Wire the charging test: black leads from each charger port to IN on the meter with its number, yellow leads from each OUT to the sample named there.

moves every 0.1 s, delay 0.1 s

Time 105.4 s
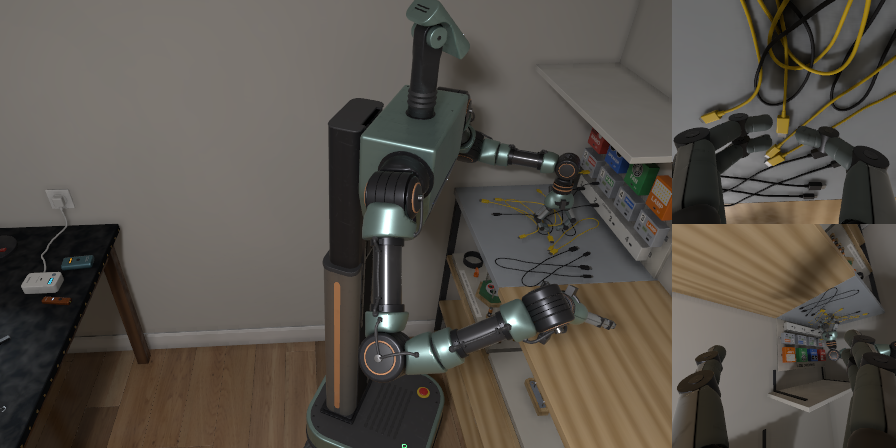C536 R628700448558558558429500570126t500425646i512574647m488574647e525705419 L680764596500599490600500494022t500520630i512481631m488481630e606704632

L498517495504502500500
L498516496503502500500
L499513498502501500500
L499508500
L499504501
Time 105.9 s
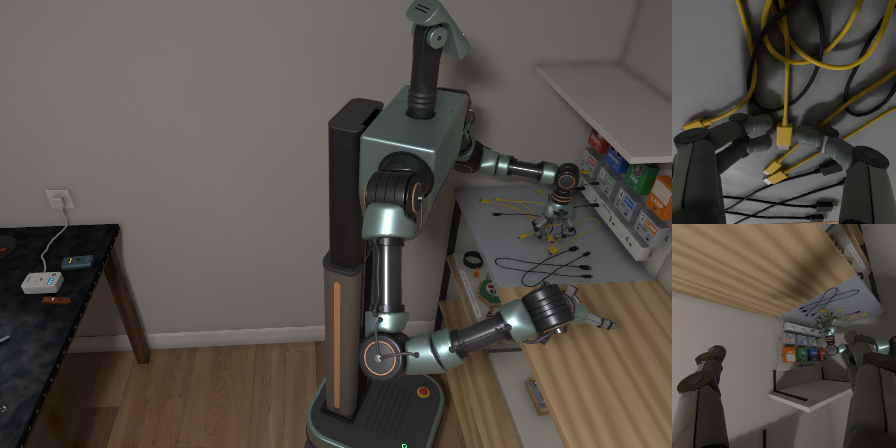C536 R628700448558558558429500570126t500425646i512574647m488574647e525705419 L679772595499600495600500492022t500520630i512481630m488481630e605709625

hold
hold
hold
L499503501
Lt500497500i500503501m500504500
Lt500496500i500504501m500505500
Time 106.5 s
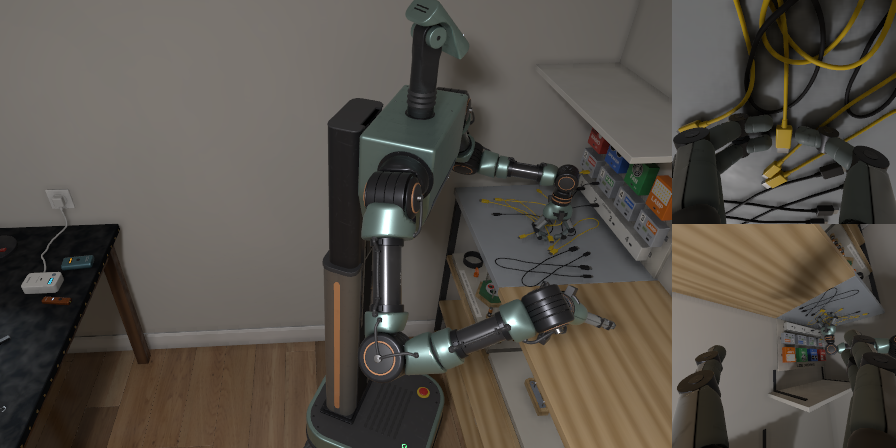C536 R627700447558558558429500570126t500425646i512574647m488574647e525705419 L679772595499600495600500492021t500519629i512482630m488481630e605709625

hold
L499503500t500497500i500504501m500505500
Li500504501m500505500
Lt500502500m500499500
Li500504501
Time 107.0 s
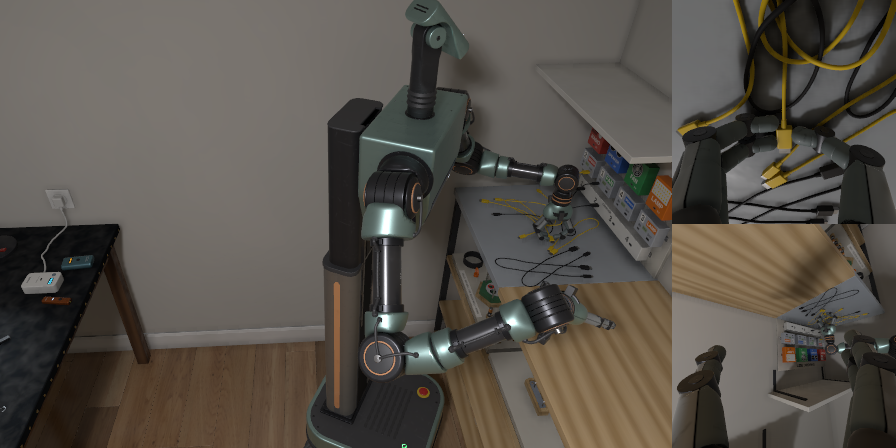C536 R627700448558558558429500570126t500425646i512574647m488574647e525705419 L679772595499600495600500492012t500516629i512488629m488487630e605709625

Lt500498499i500501500m500503499
L499503501t500489495i500506497m500510496
Lt500482490i500511494m500515492
Lt500481489i500513493m500516491
Li500513493
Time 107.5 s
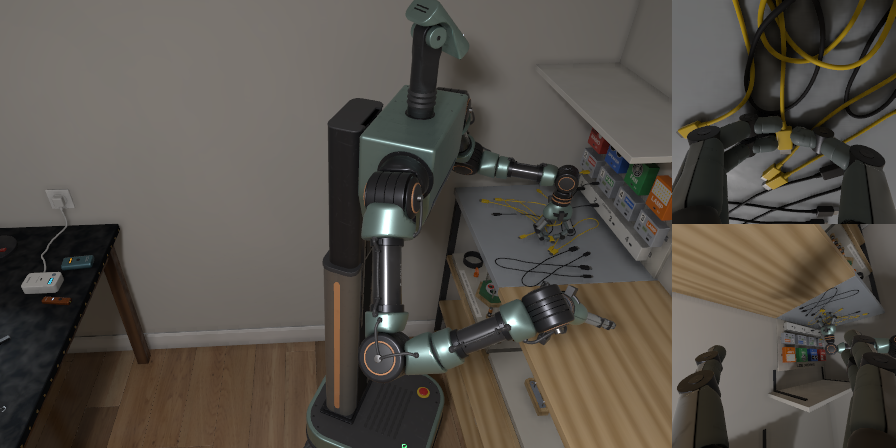C536 R627700448558558558429500570126t500425646i512574647m488574647e525705419 L680772594499600495600500492008t500515628i512491628m488487630e605709625

Lt500482488m500517491
L498502501500500500500t500481488m500518491
hold
hold
L498503501
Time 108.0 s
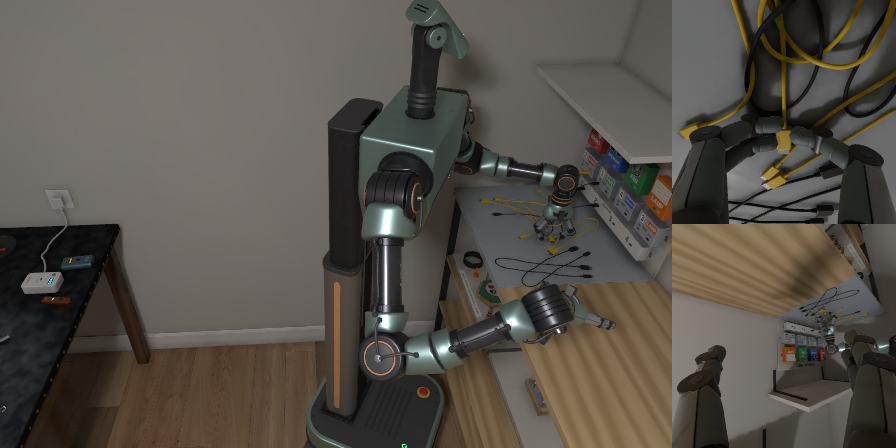C536 R627700448558558558429500570126t500425646i512574647m488574647e525705419 L680772594500600495600500492008t500514629i512492628m488487630e605709625

L498502501
L498493501
L498480501500499500500
L502464503500494500500t500481486i500514492m500519489
L506454507499487500500
L513456513498476500500
L519463518498465500500
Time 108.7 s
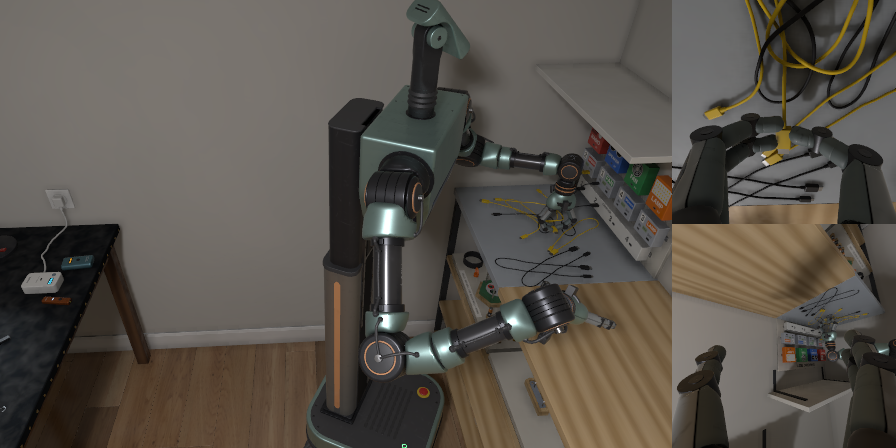C536 R627700448558558558429500570126t500425646i512574647m488574647e525705419 L681757596501600494600500505007t500514629i512492629m488487631e609700633

L523475521498460500500
L525481522498459499500
L524484522498460499500
L523485521499459499500
L522485521499460498500
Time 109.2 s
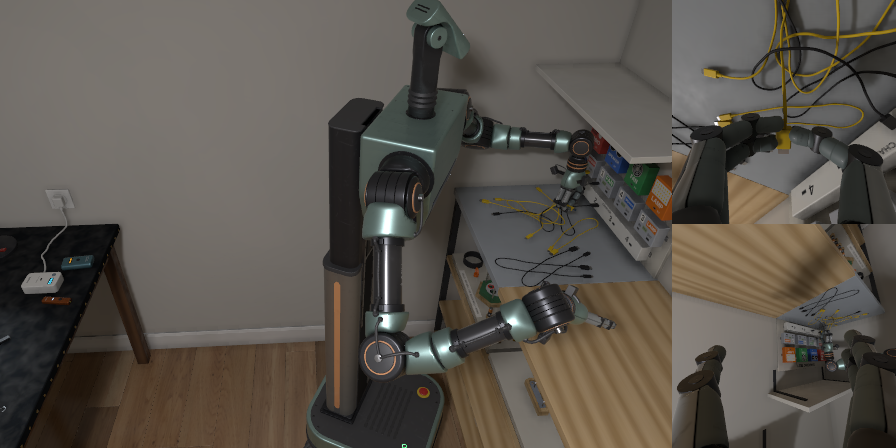C536 R628700448558558558429500570126t500425646i512574647m488574647e525705419 L694746607506600493573501568007t500514629i512492629m488487631e616692636

L523485521499459498500
L527486523499459498500
L531488522500460498500
L534496519500467498500
L534504513500476498500
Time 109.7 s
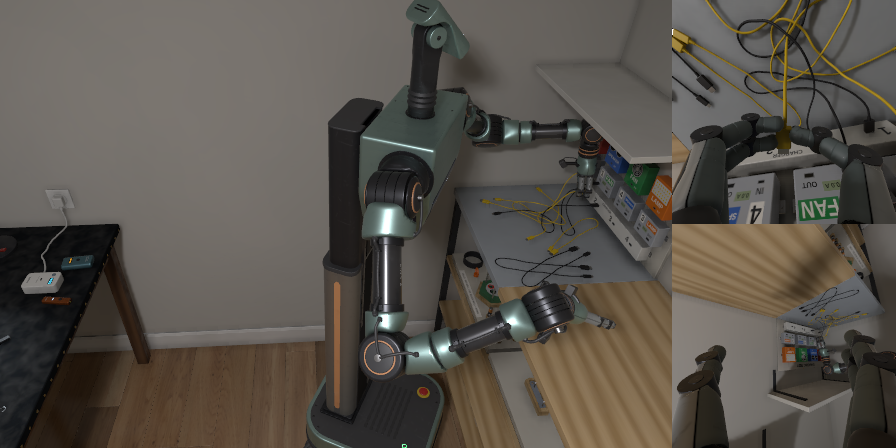C536 R627700448558558558429500570126t500425646i512574647m488574647e525705419 L709740619512599498510500600007t500514629i512492629m488487631e625691630

L528509507501487499500
L518509502501496499500
L509506501
hold
hold
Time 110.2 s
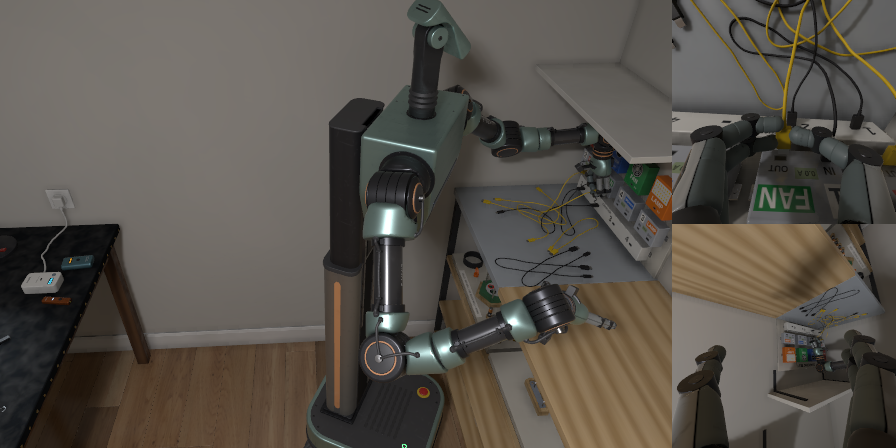C536 R628700448558558558429500570126t500425646i512574647m488574647e524705419 L720744622513599500493500600007t500514629i512492629m488487631e632691620

hold
hold
L499499499
hold
hold
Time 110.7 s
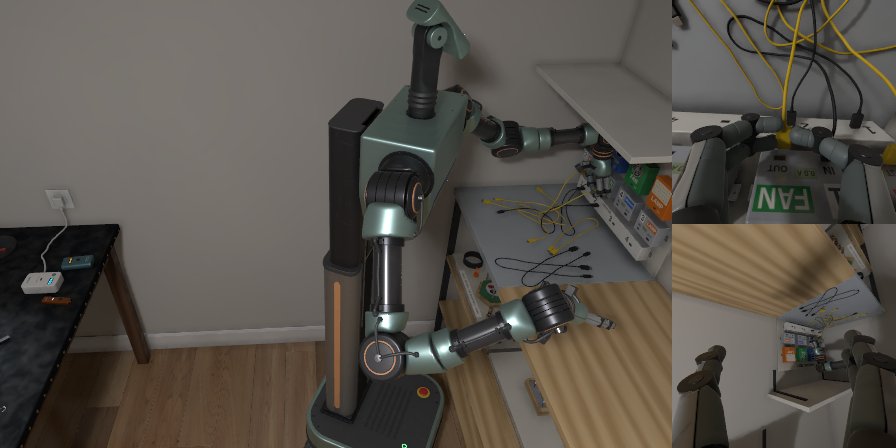C536 R628700448558558558429500570126t500425646i512574647m488574647e524705419 L720744622513599501494500600007t500514629i512492629m488487631e632691620

hold
L501499499500502500500
L504499498500504500500
L505499498
L504499499
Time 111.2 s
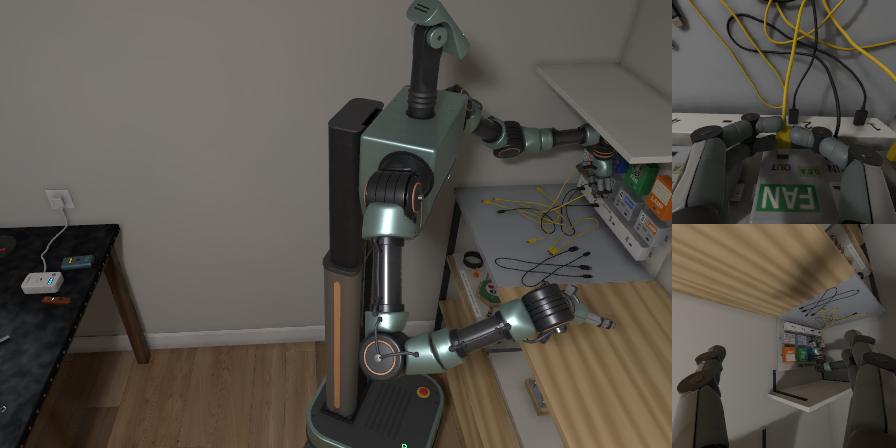C536 R628700448558558558429500570126t500425646i512574647m488574647e524705419 L721744621513599500497500600007t500514629i512492629m488487631e634690619

L504499500
L504499500
L505498501
L506498501
hold
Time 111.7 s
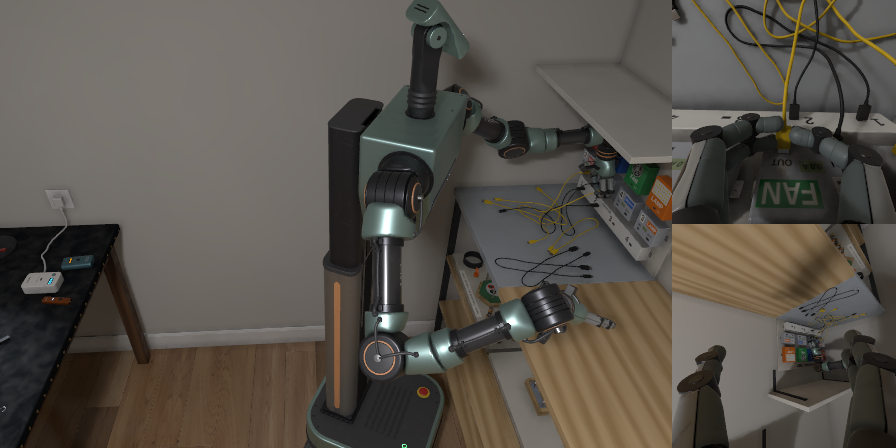C536 R627700448558558558429500570126t500425646i512574647m488574647e524705419 L723744622513599500497500600007t500514629i512492629m488487631e637688616

hold
hold
L504498500
L506496500
L507496501
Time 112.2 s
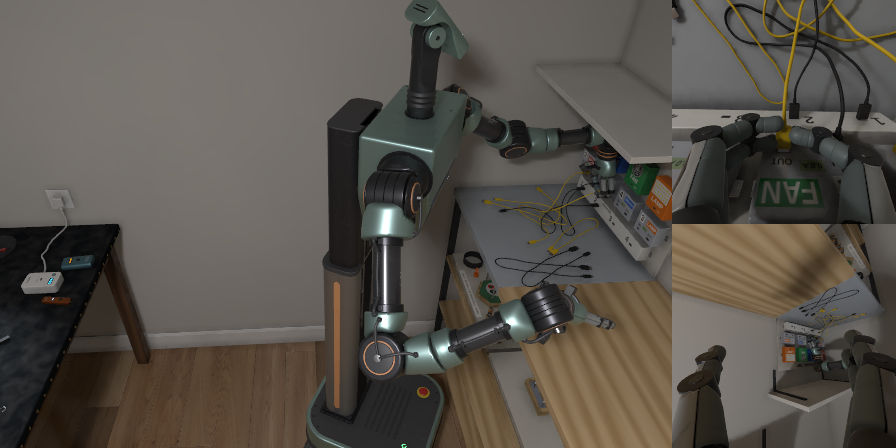C536 R627700448558558558429500570126t500425646i512574647m488574647e525705419 L724744622513599500497500600007t500514629i512492629m488487631e637688615

L507495501
hold
hold
hold
hold
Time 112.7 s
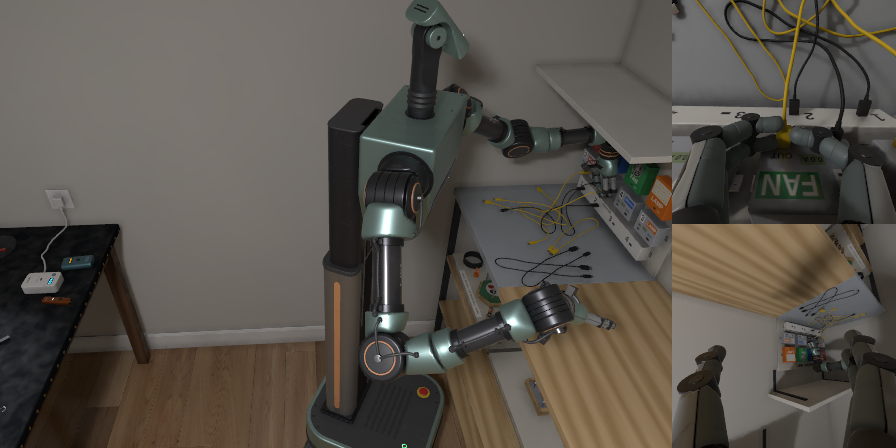C536 R627700448558558558429500570126t500425646i512574647m488574647e525705419 L725743622513599500497500600007t500514629i512492629m488487631e638687614

L504497500
L505497500
hold
hold
L503498500
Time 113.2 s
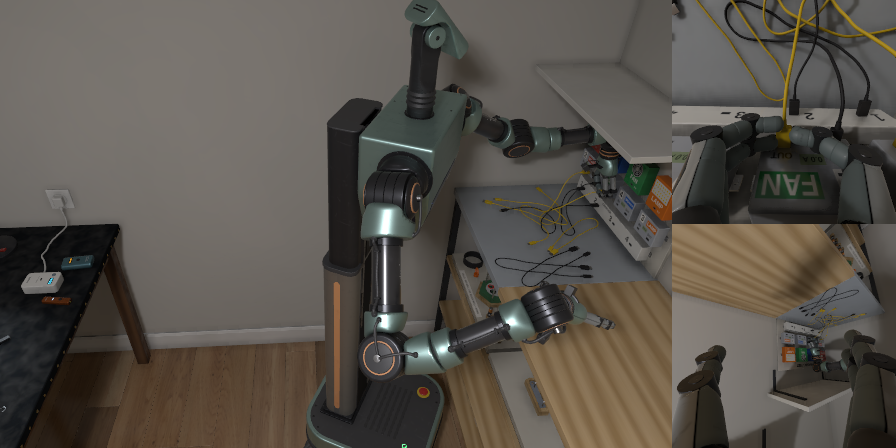C536 R627700448558558558429500570126t500425646i512574647m488574647e525705419 L725743622512599500497500600007t500514629i512492629m488487631e639687614

L501498500t500480486i500514492
Lt500486491i500508496m500514492
Lt500497497i500498500m500503497
Lt500505500i500490502m500495499
Lt500507500i500489502m500494499
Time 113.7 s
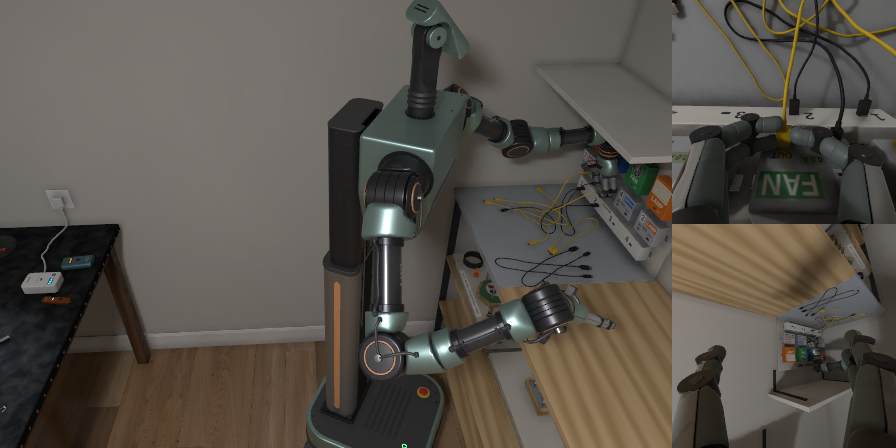C536 R627700448558558558429500570126t500425646i512574647m488574647e525705419 L725743622513599500497500600010t500515629i512490628m488485631e638687615

Lt500507501i500488502m500494499
Lt500503501i500490502m500497500
Li500496501
L497497500t500499500i500501500
L489493500
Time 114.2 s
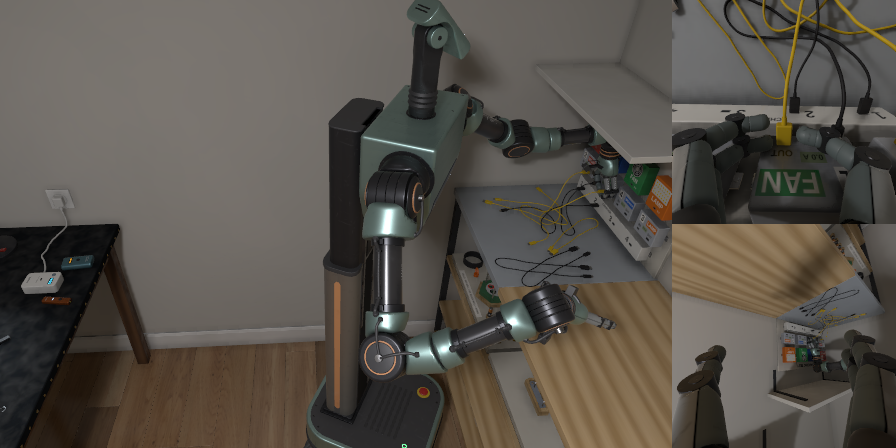C536 R628700448558558558429500570126t500425646i512574647m488574647e525705419 L725743622513599500497500600023t500521630i512479631m488481630e638687615

L479489498500499500500m500499501
L467488493500496501500
L458491485500492501500i500501500
L455504474499486502500
L457517465499481503500t500496500i500504500m500505500
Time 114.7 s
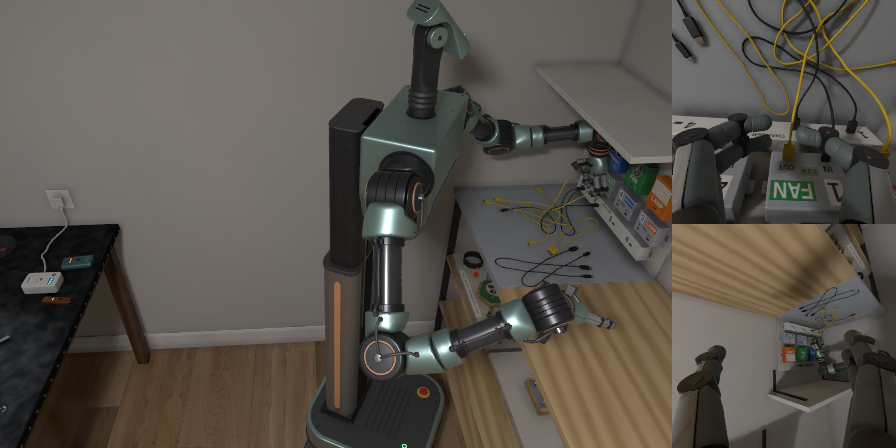C536 R627700448558558558429500570126t500425646i512574647m488574647e524705419 L709740616512599502486500599022t500520630i512481630m488480631e624693628

L462525461499477503500t500495500i500505500
L463528460498475503500i500505500m500505500
L464528461498475503500t500497500i500505500m500504500
L464528463498476502500t500502500i500501500m500501500
L469527468499481502500t500496497i500504498m500505497
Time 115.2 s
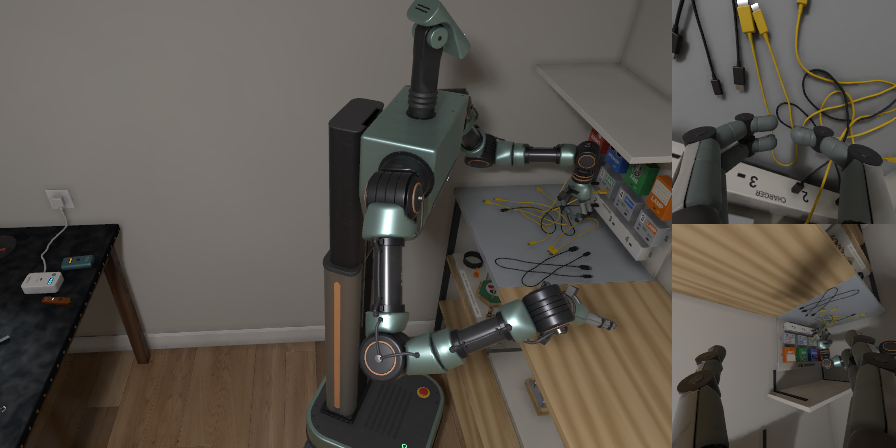C536 R628700448558558558429500570126t500425646i512574647m488574647e525705419 L690754596507600504446500584012t500515630i512487631m488486631e613706623

L477525476499487501500t500498500i500501500m500502500
L487521486499493501500t500496497i500504498m500504498
L493517494t500500501i500500501m500499501
L497510499
hold
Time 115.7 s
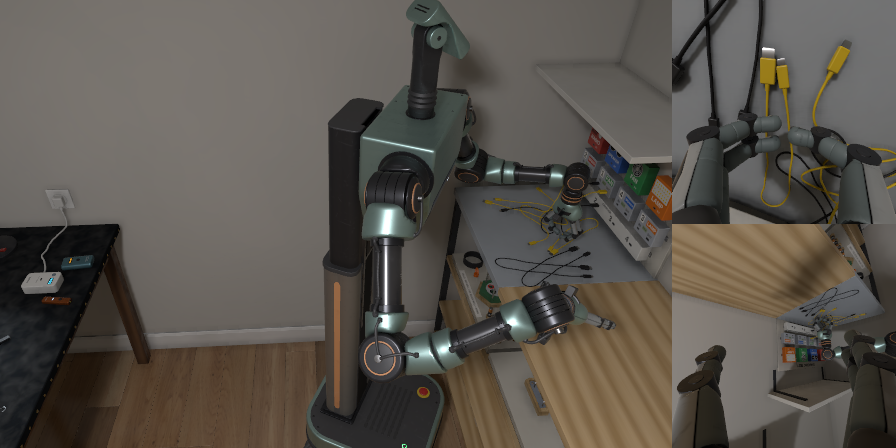C536 R628700448558558558429500570126t500425646i512574647m488574647e525705419 L684765588504600504436500577007t500513629i512489630m488489630e608713617

hold
hold
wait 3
L498505500499495501500
L496512500499490501500
L495515499498487501500
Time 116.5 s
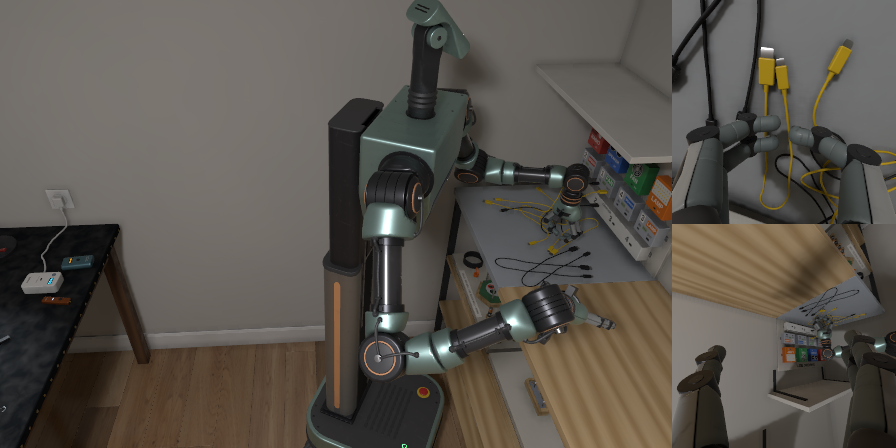C536 R627700448558558558429500570126t500425646i512574647m488574647e525705419 L683766589503600503433500574008t500513629i512489630m488488630e607713616

L495513499499488501500
L496510500499493501500
L497507501
L497503502
L496501503500502500500
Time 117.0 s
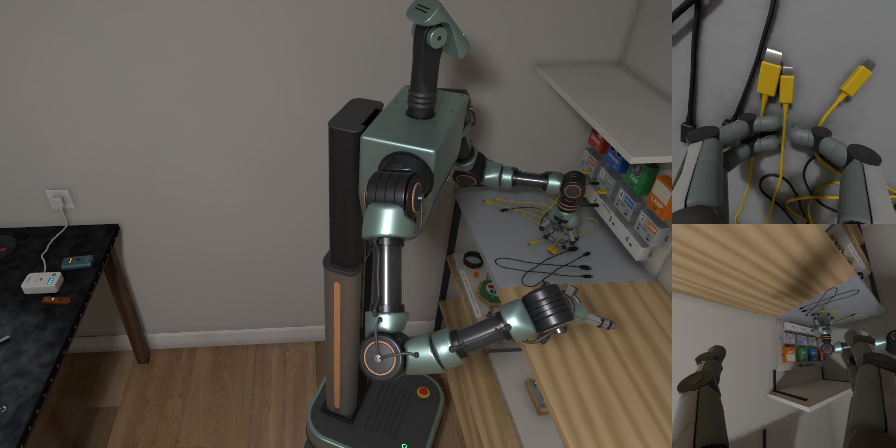C536 R627700448558558558429500570126t500425646i512574647m488574647e525705419 L682772588502600502424500565008t500513629i512489630m488488630e606714616

L493501505500505500500
L491501508500507500500
L489501509501507500500t500500501i500499501
L489501509501507500500
L490501508500507500500
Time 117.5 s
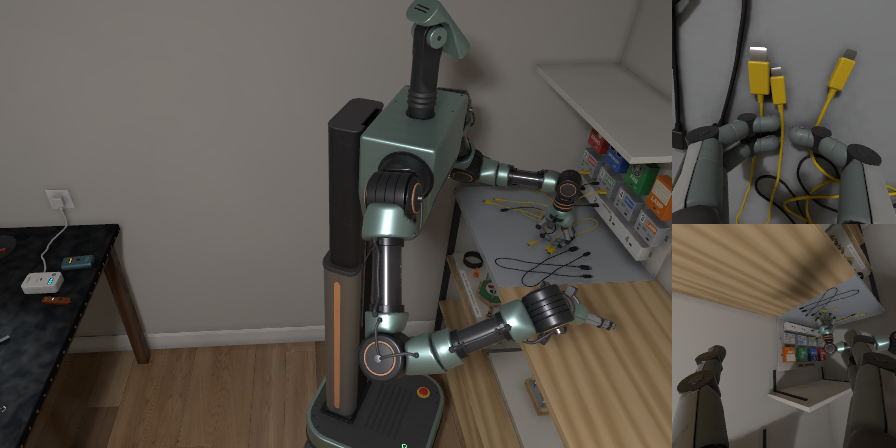C536 R627700448558558558429500570126t500425646i512574647m488574647e525705419 L679772591502600502430500571008t500513629i512488630m488488630e603713620

L492501507500506500500
L495501505
L497501503t500501501
hold
Lt500502501
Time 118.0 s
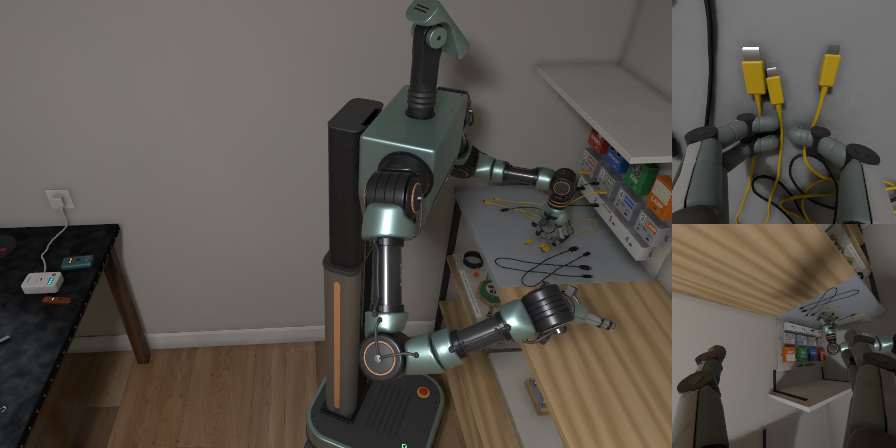C536 R627700448558558558429500570126t500425646i512574647m488574647e525705419 L676772593503600502434501576007t500512629i512488630m488488630e602712623

hold
Li500500502
hold
hold
Lt500501501
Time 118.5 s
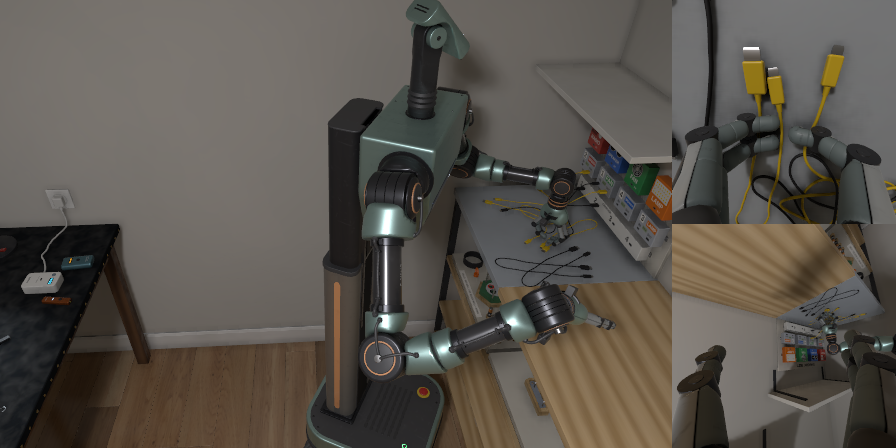C536 R627700448558558558429500570126t500425646i512574647m488574647e525705419 L676772593503600502434501576008t500513630i512488631m488488630e602712623

hold
L498501502498501499500
L498500502495501496500
L497499503494501495500
L495499504
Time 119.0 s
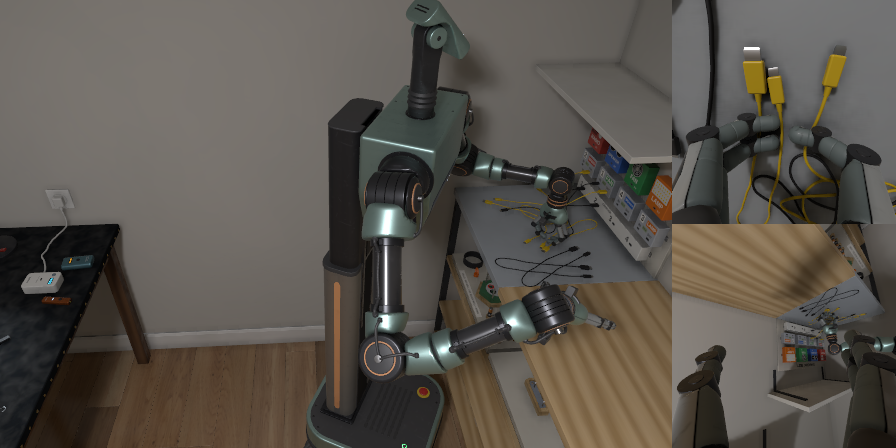C536 R627700447558558558429500570126t500425646i512574647m488574647e525705419 L676771593506600497435506576008t500513630i512488632m488488630e600709628

L494500505499504499500
L492500505500509500500i500500499
L490500507501512501500
L489500507502514501500
L489500507503513501500i500500499
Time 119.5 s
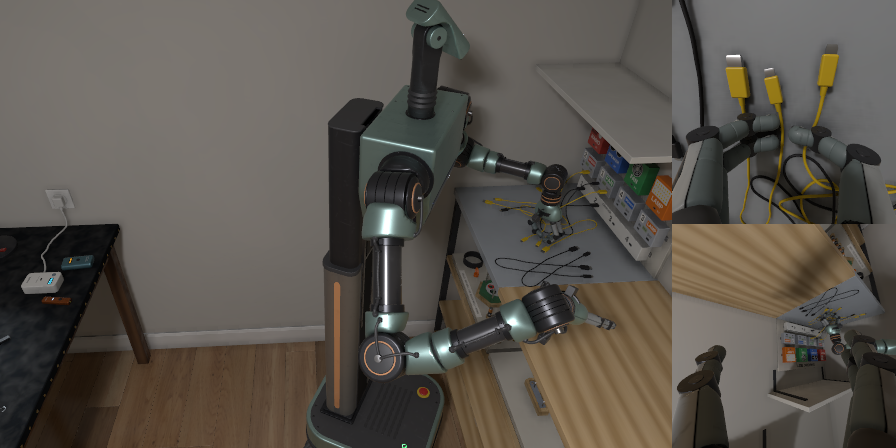C536 R628700448558558558429500570126t500425646i512574647m488574647e525705419 L672771596506600496447507585008t500513630i512488631m488488630e598706633

L490500506502512501500
L493500504501508501500
hold
L499500500500501500500
hold
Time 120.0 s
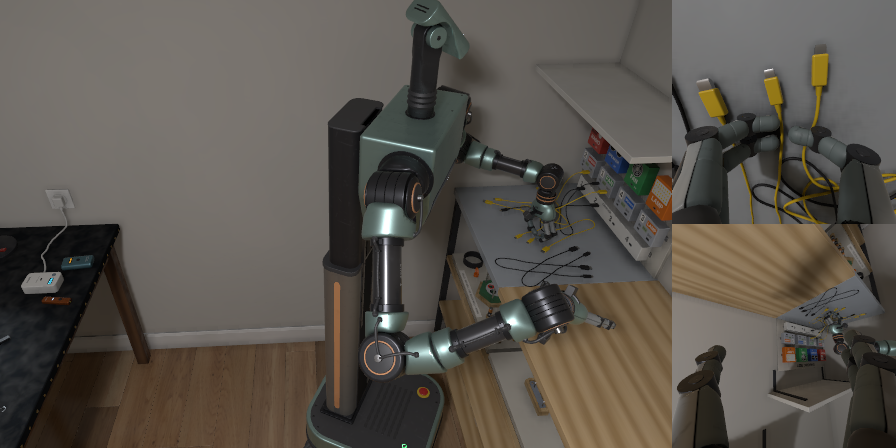C536 R627700448558558558429500570126t500425646i512574647m488574647e525705419 L670772597504600497458504591008t500513630i512488630m488488630e597705635

hold
hold
hold
hold
hold
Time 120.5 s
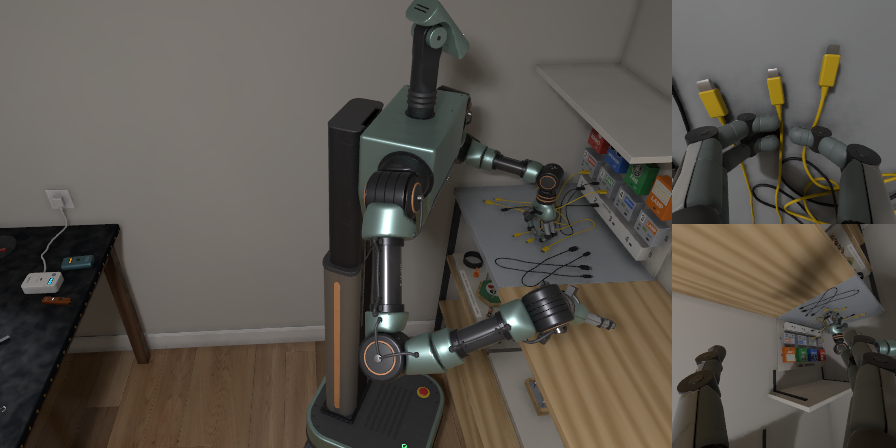C536 R627700448558558558429500570126t500425646i512574647m488574647e525705419 L670772597504600497458504591008t500513630i512488630m488488630e597705635

hold
hold
hold
L500499499
L500497498
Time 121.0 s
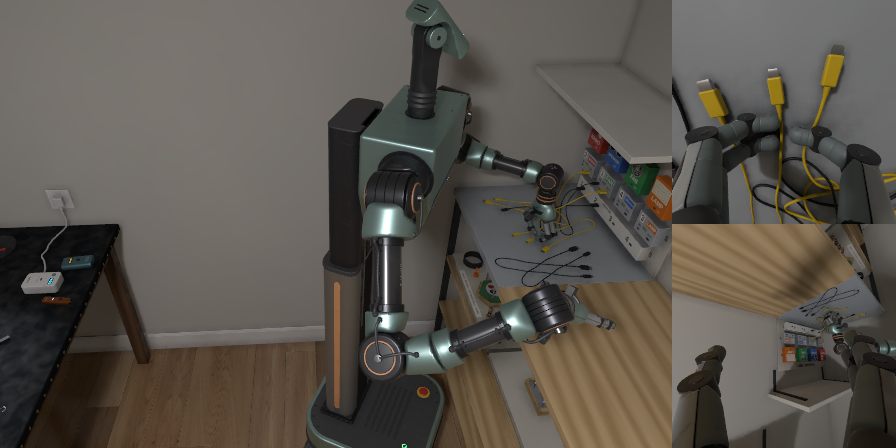C536 R627700448558558558429500570126t500425646i512574647m488574647e525705419 L670772597504600497458504591008t500513630i512488630m488488630e597705635

L500494498
L500490499t500499500
L500483499t500499499
L502477497t500504499i500496500m500496500
L512476490501500499500t500506499i500493500m500493500
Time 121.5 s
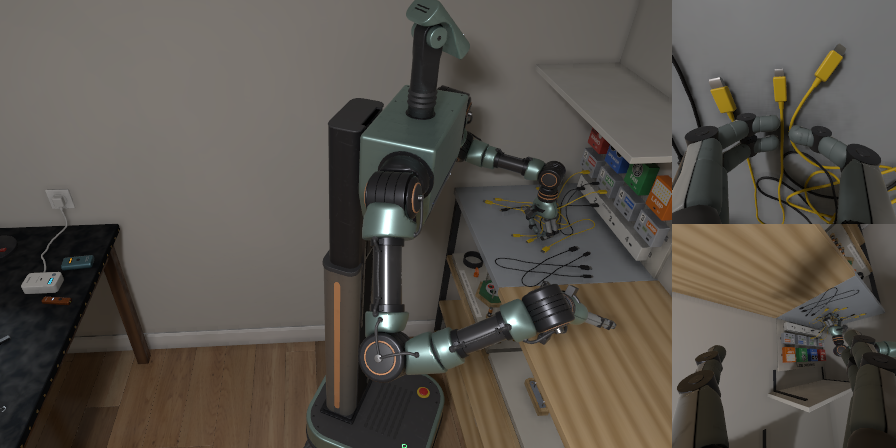C536 R628700448558558558429500570126t500425646i512574647m488574647e525705419 L670767596505600497458504591008t500513630i512488630m488488630e599702637

L524478481502500498500t500506500i500494500
L534486472503501498500
L538494467504501497500
L535500468504501497500
L528504475504500498500
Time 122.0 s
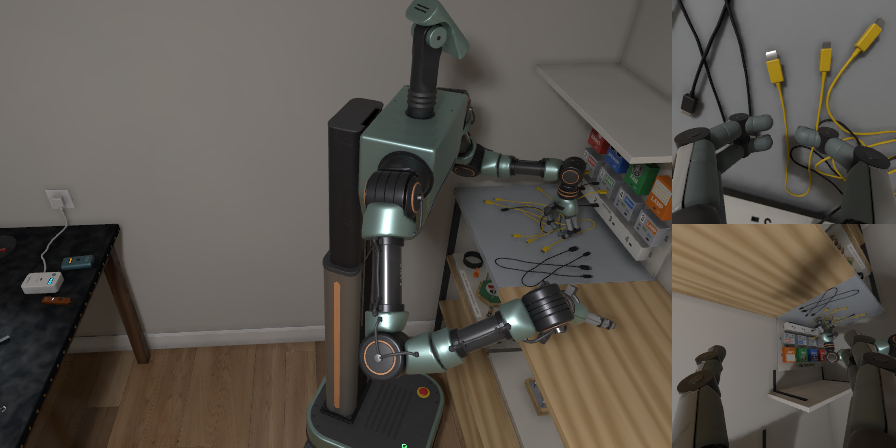C536 R628700448558558558429500570126t500425646i512574647m488574647e525705419 L685759584508600501459502591021t500520629i512481630m488481631e610713613

L517508486502500498500
L507511494
L501508499
hold
hold
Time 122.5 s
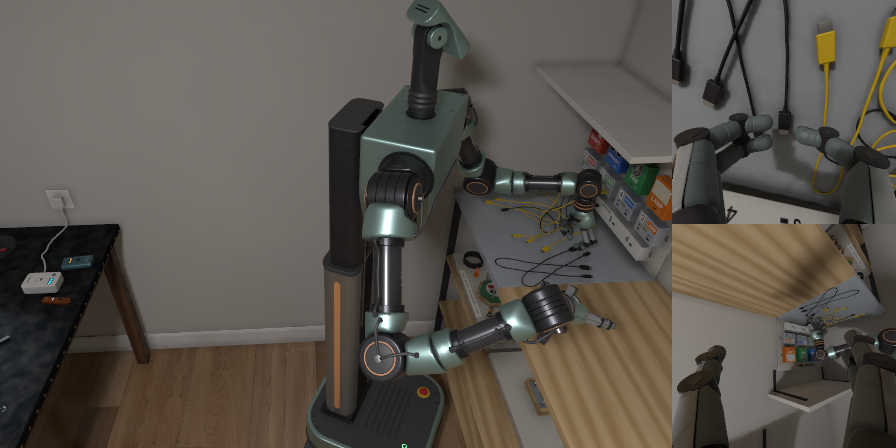C536 R627700448558558558429500570126t500425646i512574647m488574647e524705419 L692764579510599504459500591022t500520630i512481630m488481631e612715604

hold
hold
hold
hold
L499505502
L499511502
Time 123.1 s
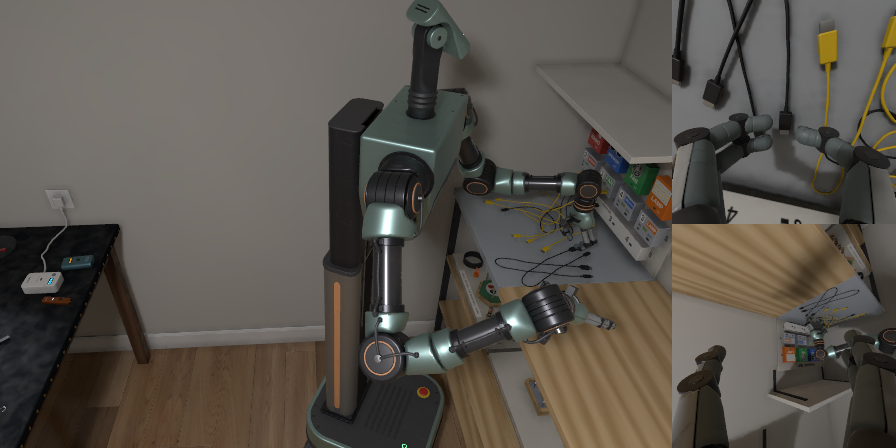C536 R627700448558558558429500570126t500425646i512574647m488574647e525705419 L692764579510599504459501591022t500520630i512481630m488481631e612715605

L499514502500501500500
L498514501
L499511501
L499507501
L499503502
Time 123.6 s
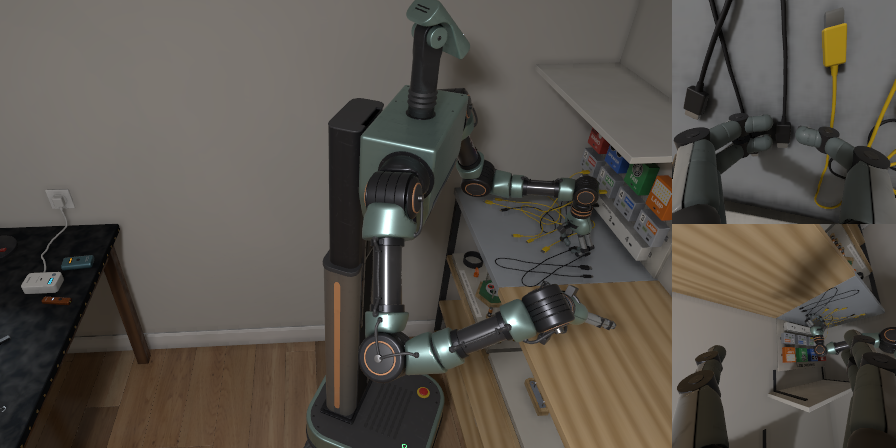C536 R628700448558558558429500570126t500425646i512574647m488574647e525705419 L692771579510599504460500592022t500520630i512481630m488481631e611716604

L497501503
L497500505
L497500505
L498501503
L499502502
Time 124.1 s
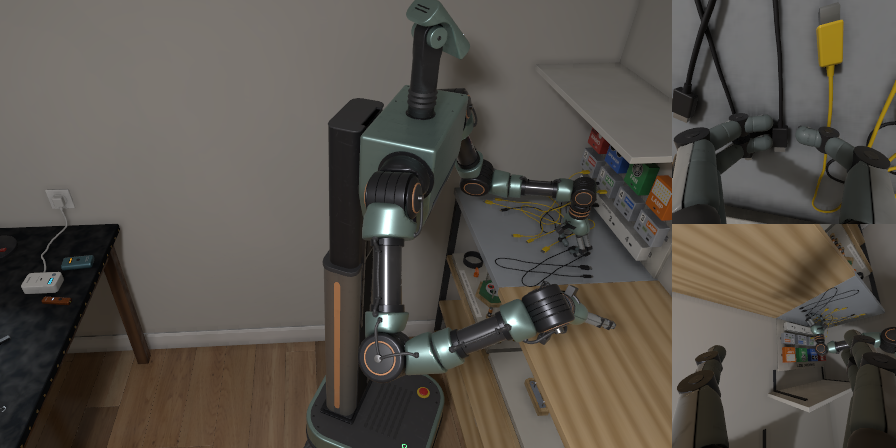C536 R627700448558558558429500570126t500425646i512574647m488574647e525705419 L691771581510599504460500592022t500520630i512481630m488481631e610716605

L499502501i500500501
hold
L499502501
hold
Li500499502
L499503501
Lt500496500i500503502m500504500
Lt500495500i500504501m500505500
Lm500505500
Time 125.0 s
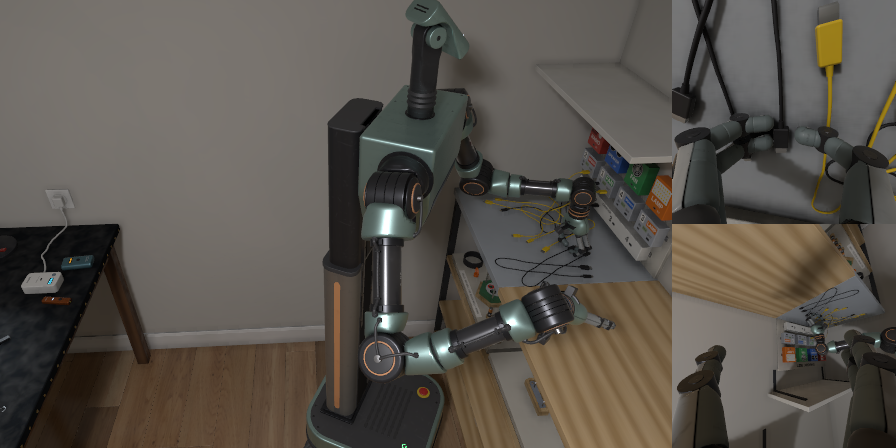C536 R627700447558558558429500570126t500425646i512574647m488574647e525705419 L691772581510599504460501592016t500517629i512484629m488484631e610716605

L499503502t500497500i500504501m500505500
Lt500500501m500501500
Lt500503501i500503502m500499500
Li500503502
Li500503502
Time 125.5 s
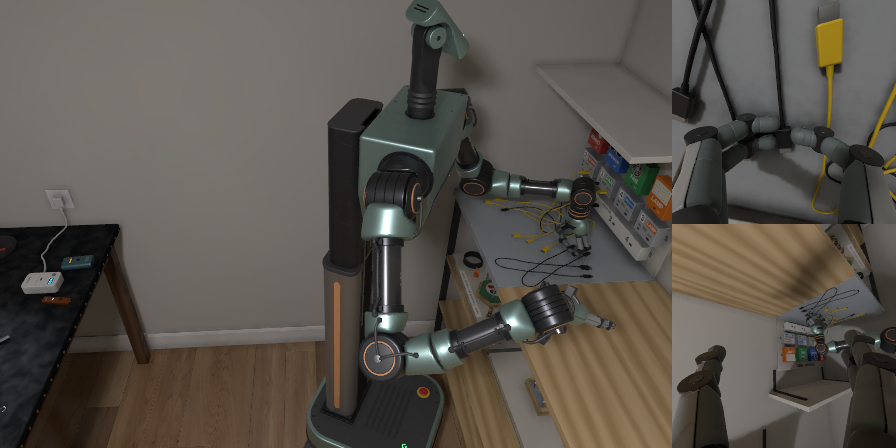C536 R627700447558558558429500570126t500425646i512574647m488574647e525705419 L691772581510599504460501592012t500516629i512489629m488485631e610716605

Li500503502
Li500504502
Li500504501
Lt500499500i500499501
Lt500491496i500503498m500506497
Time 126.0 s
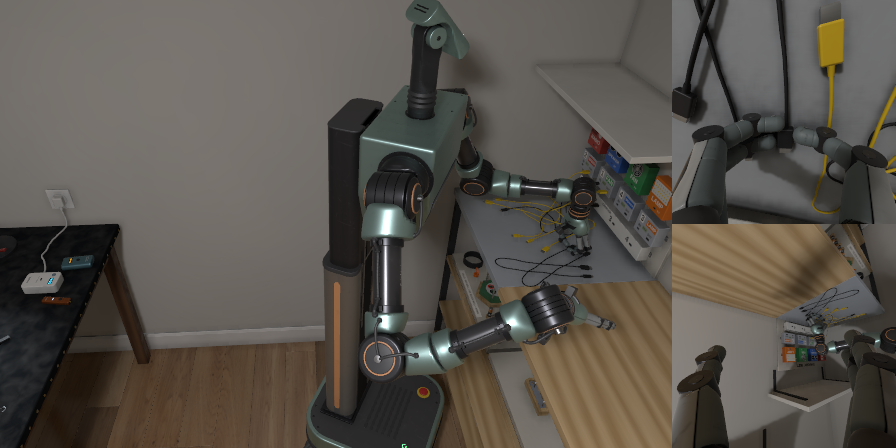C536 R627700447558558558429500570126t500425646i512574647m488574647e525705419 L691772581510599503460501592012t500518629i512493630m488485631e610716605

Lt500484491i500509494m500513493
Lt500480487i500515491m500516490
Lm500516491
Li500515492
hold
hold
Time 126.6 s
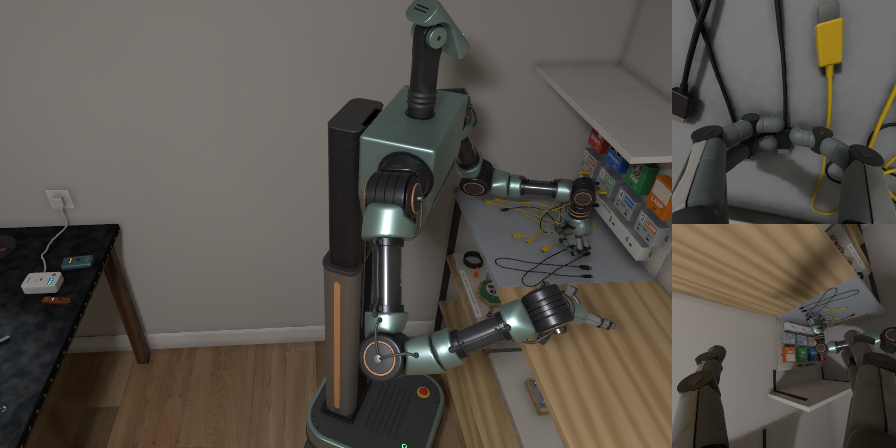C536 R627700447558558558429500570126t500425646i512574647m488574647e525705419 L691772581510599504460501592007t500514628i512492629m488487630e610716605

L499493501
L500482502
L506470506500503500500
L513464512500506500500t500480487i500516491m500517491
L525468521501511499500
L535477528501516499500
